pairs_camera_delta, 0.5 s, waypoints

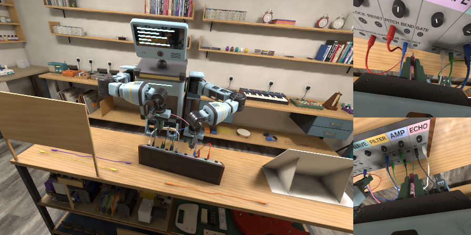R -96 57 955, -5 79 61, -96 -20 19, 11. L 92 172 982, -6 78 62, -96 -22 19, 11. Base. Camera 719, 8 -88 -47

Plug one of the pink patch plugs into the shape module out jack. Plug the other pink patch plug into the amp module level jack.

R: position x=+0 y=+0 z=+0 grip=-11 | L: position x=-1 y=+5 z=-1 rotation rx=-0.2 ry=+0.0 rz=+0.0 grip=-11 | base forward=+0 left=+0 turn_left=+0.0
